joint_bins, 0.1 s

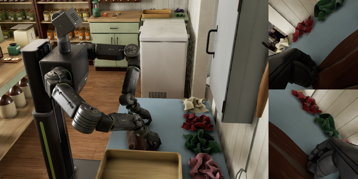R joints 83 51 -116 104 35 -39 71, 530 -195 770, 1 1 -100, 96 26 1, 3, tips 14 36 101, 19 51 103, 5 52 103, -8 34 53, -17 33 48. L joints 93 4 -129 101 49 -73 132, 473 -5 770, 0 0 -100, -96 -28 0, 0, tips 15 -40 98, 19 -49 103, 5 -49 101, -8 -34 52, -17 -33 47. Torso joints 675. Base. Camera 596 -1253 1675, -13 87 -47, 99 13 -3

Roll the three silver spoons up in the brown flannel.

128 128 128 128 128 128 128 75 128 128 128 129 129 129 128 128 128 128 128 128 128 128 128 128 128 128 128 128 128 128 1 127 127 128 128 130 128 128 129 128 128 128 128 128 129 127 128 128 128 128
